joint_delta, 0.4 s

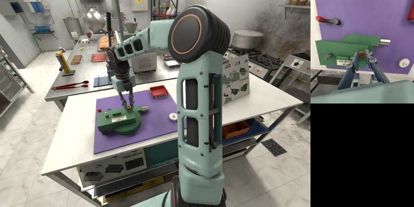R joints 23 29 45 94 -23 66 -172, 525 90 129, 1 0 -100, 35 -94 1, 23. Torso joints 305. Base. Camera 0 109 589, 71 -24 -66, -31 -95 0

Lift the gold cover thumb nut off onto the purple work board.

R503462482500537520598477 B500500500
